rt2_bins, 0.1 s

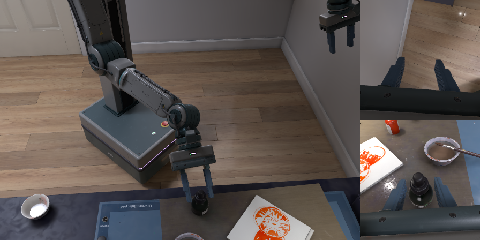R 803 -449 75, 68 -48 -55, -58 -81 0, 46. L 851 222 212, 36 7 -93, -55 -79 -27, 50. Camera 1050 -802 793, -46 52 -72, 75 66 -1

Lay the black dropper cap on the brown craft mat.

0 128 128 128 128 128 128 149 128 128 128 128 128 128 139
